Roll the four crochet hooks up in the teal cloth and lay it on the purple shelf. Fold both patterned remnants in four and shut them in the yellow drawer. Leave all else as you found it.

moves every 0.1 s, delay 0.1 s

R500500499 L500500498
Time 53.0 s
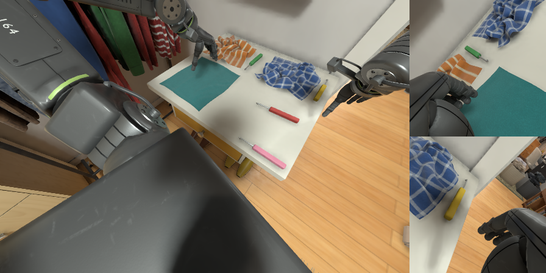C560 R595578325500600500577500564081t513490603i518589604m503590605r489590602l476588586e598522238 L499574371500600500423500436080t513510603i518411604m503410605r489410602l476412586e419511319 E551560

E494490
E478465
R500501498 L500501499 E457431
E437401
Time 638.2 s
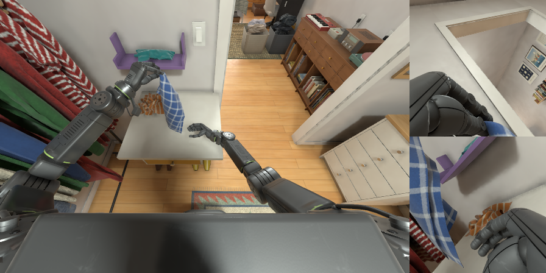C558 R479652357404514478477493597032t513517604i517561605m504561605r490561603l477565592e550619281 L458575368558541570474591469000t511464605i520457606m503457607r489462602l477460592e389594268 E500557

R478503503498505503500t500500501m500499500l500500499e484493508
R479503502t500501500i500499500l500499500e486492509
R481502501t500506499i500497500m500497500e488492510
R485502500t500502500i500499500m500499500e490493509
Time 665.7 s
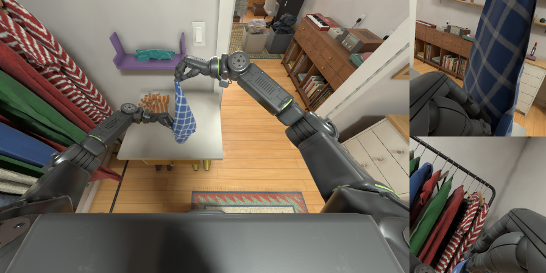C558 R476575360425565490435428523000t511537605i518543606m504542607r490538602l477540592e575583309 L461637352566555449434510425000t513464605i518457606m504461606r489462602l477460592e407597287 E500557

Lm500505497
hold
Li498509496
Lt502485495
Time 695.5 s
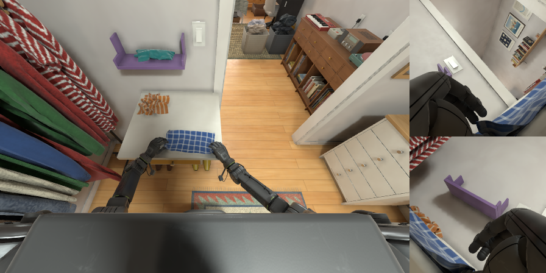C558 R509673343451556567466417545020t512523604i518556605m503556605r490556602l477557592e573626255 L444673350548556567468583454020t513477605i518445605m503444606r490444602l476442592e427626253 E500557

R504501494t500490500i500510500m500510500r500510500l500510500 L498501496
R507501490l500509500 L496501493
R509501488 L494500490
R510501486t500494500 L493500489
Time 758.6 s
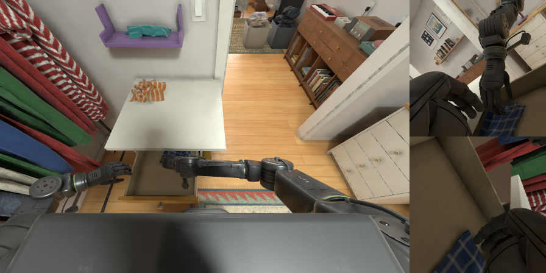C558 R462661315499592539401494513050t512508605i517571605m503571605r489571602l477573592e559614289 L420639294543587525425550456036t513485605i517436605m503436605r489436602l476435592e397598205 E500557

hold
hold
R501500499
hold
hold
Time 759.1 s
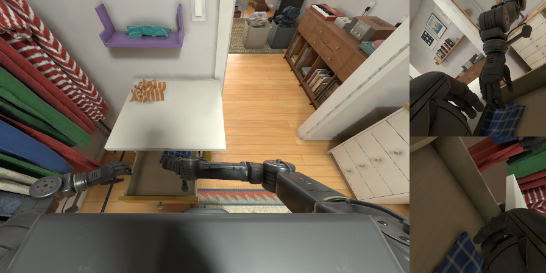C558 R463658313500592538402493517050t512508605i517571605m503571605r489571602l477573592e560615288 L420639294543587525425550456036t513485605i517436605m503436605r489436602l476435592e397598205 E500557

R503495500499501502500t500505500i500495500m500495500r500495500l500495500 L499499505501497499500t500499500i500501500m500501500r500501500l500501500
R506489500498502503500 L497497513502493499500e499501502
R509480501497503505500 L494494523502488498500
R512473501497504506500t501504500i500498500m500499500r500499500 L493492530502484498500
R514469501496505507500t500501500 L492491534503482498500
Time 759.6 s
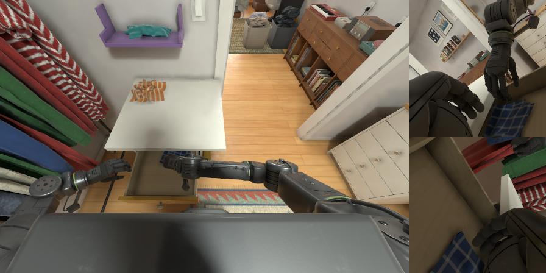C558 R464653313497593536402490519041t512512605i517566605m503566605r489566602l477568592e564614288 L419638299542586530430552450035t513484605i517437605m503437605r489437602l476435592e397599207 E500557

R515468501496505507500 L492490535503481498500
R514467501496505507500 L491490536503481498500
R514468502496505507500 L491490536503481498500e498505511
R513472507496505507500 L491490536503480498500e497504512
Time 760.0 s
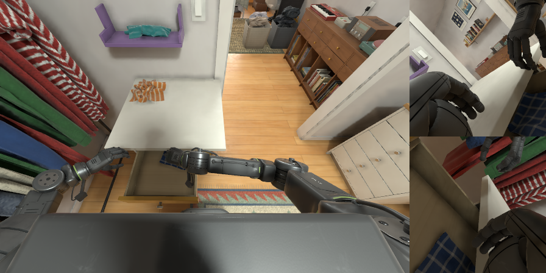C558 R468643314492594532405483525040t512513605i517565605m503566605r489566602l477568592e569612288 L416635310537584540442554439035t513484605i517437605m503437605r489437602l476436592e398602209 E500557

R511477515497506507500 L492490537503480498500e495502514
R509483523498507508500 L492493540503482498500e493502519
R506487528498507508500 L493496544503483498500e490502526
R506490532499508508500 L493500549503485499500e487502533
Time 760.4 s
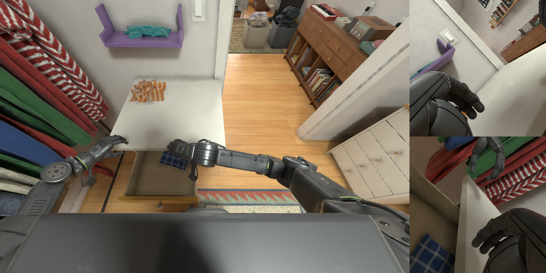C558 R472634318486595529408477532040t512513605i517565605m503566605r489566602l477568592e573611289 L412631324529582549459557429035t513484605i517437605m503437605r489437602l476436592e397603214 E500557

R506491534499508508500 L493502552503485500500
R506491534499508509500e503493506 L493503553503486500500
R506491534499508509500 L494503553503486500500
R506490533499508509500 L494503553503487500500
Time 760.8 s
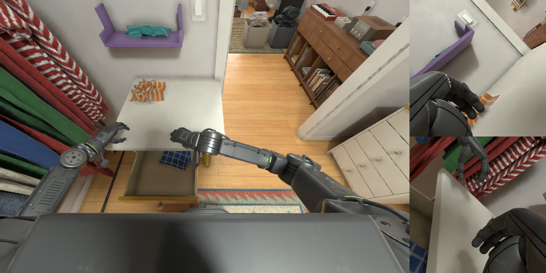C558 R473631329480594528414469541040t512513605i517565605m503566605r489566602l477568592e575609290 L409632342521580556473560425035t513484605i517437605m503437605r489437602l476436592e393604227 E500557

R506491533499507509500 L494503553502487500500e513517546
R506491533499507508500 L493503554502486500500
R506491533499508508500 L494504554502486500500
R506490533499508508500 L494504554502486500500
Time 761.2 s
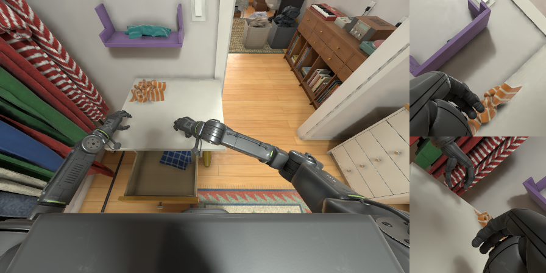C558 R475627341472592529422461549040t512513605i517565605m503566605r489566602l477568592e575607292 L406633361512578561485562423035t513484605i517437605m503437605r489437602l476436592e396609242 E500557

R505490532499508508500 L494504553502487500500
R505492527500507507500 L495503545502489501500
R504494521500505506500 L497503535501491501500
R503497512500503504500 L499502520
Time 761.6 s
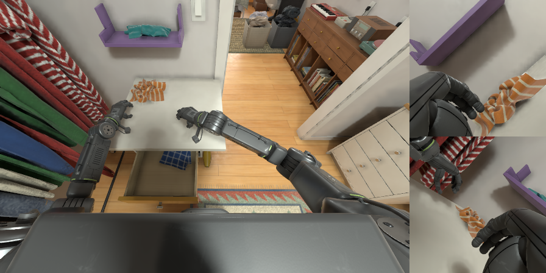C558 R476624353467589530431455557040t512513605i517565605m503566605r489566602l477568592e573607293 L403634379503577564497564423035t513484605i517437605m503437605r489437602l476436592e407615259 E500557

hold
L501500502
hold
hold
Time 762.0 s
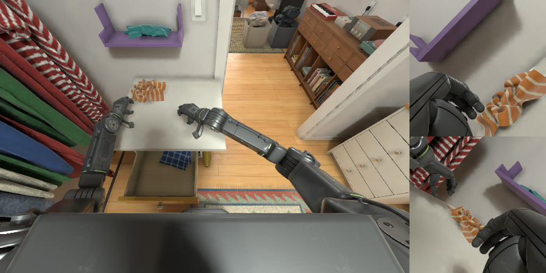C558 R476623356465588531434453559040t512513605i517565605m503566605r489566602l477568592e573607293 L402634384500577564500564423035t513484605i517437605m503437605r489437602l476436592e412616264 E500557

hold
R501500499
Re500500504 L501499499e503505502
Re500502505 Le504509502
Re501506507 Le504514502
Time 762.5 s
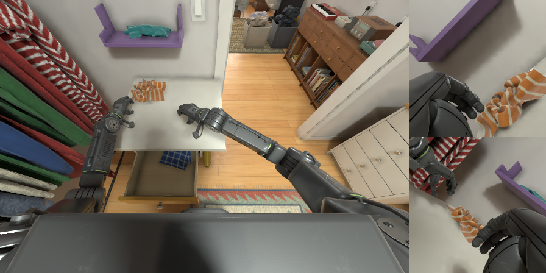C558 R476622356465588531434453559040t512513605i517565605m503566605r489566602l477568592e573606293 L402634384500577564500564423035t513484605i517437605m503437605r489437602l476436592e412616265 E500557

R501500499e500509508 Le503517503
Re500511509 Le502520503
Re500512510 Le501522504
Re500513510 L500499499e501523505
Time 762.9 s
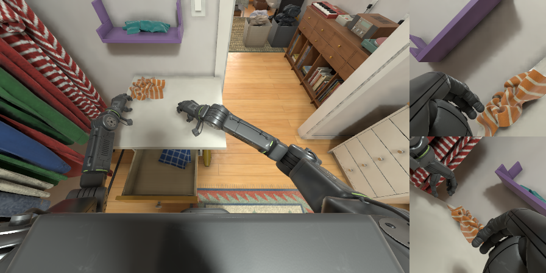C558 R476617356465588531434453559040t512513605i517565605m503566605r489566602l477568592e573604295 L402629384500577564500564423035t513484605i517437605m503437605r489437602l476436592e413617265 E500557

Re499514511 Le500523505
Re499513510 Le500522506
Re499512510 Le499520506
Re499510509 L501500499e499517506
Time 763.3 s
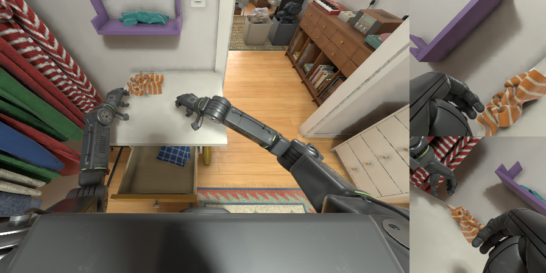C558 R476609356465588531434453559040t512513605i517565605m503566605r489566602l477568592e573601298 L402620384500577564500564423035t513484605i517437605m503437605r489437602l476436592e413616266 E500557

R501501499e499508508 L501501499e499514505
R501501499e499505506 Le499510504
Re499503504
hold
